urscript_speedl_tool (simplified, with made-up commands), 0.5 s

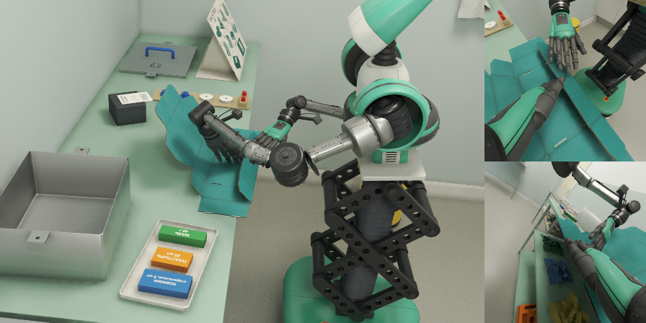R 175 1008 1640, -19 95 -26, -52 -32 -79, 29, tips 56 104 74, 27 143 97, 4 153 102, -17 145 97, -42 125 82. L 36 958 1479, 29 85 -44, -30 -36 -88, 28, tips 56 -104 74, 26 -144 97, 7 -151 104, -17 -146 96, -40 -123 85. Base. Camera 1814, 4 53 85, 100 -7 0

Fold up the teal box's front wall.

right: speedl(in_tool([0.093, -0.033, -0.019, -0.27, -0.01, 0.04]), a=5)
right: rq_move(176)
right: set_thumb([0.000, 0.000, 0.000])
right: set_index([0.000, 0.000, 0.000])
right: set_middle([0.000, 0.000, 0.000])
right: set_ring([0.000, 0.000, 0.000])
right: set_little([0.002, -0.005, 0.006])
left: speedl(in_tool([0.000, 0.000, 0.000, 0.00, 0.00, 0.00]), a=5)
left: rq_move(189)
left: set_thumb([0.000, 0.000, 0.000])
left: set_index([0.000, 0.000, 0.000])
left: set_middle([-0.003, -0.003, -0.005])
left: set_ring([0.001, 0.002, 0.000])
left: set_little([0.000, 0.000, 0.000])
set_base([0.000, 0.000, 0.000])
